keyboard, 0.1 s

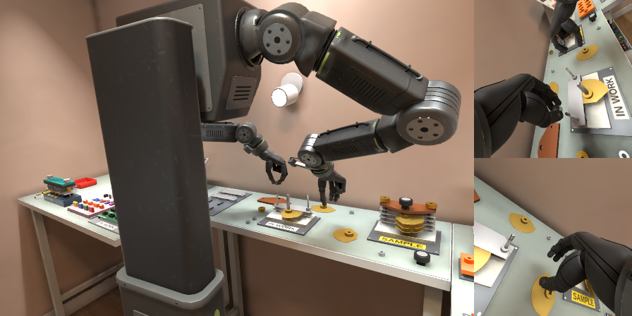R 260 328 839, -1 100 0, 76 0 65, 36, tips 12 15 104, 20 63 106, 5 64 105, -9 34 56, -18 33 50. L 118 294 969, 0 100 0, -99 0 11, 7, tips 13 -29 104, 20 -49 105, 5 -49 105, -9 -34 48, -18 -34 44. Base. Camera 425, -2 20 98, 100 8 0

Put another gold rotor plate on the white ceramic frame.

R> d2 f3 s3 e2 L> x7
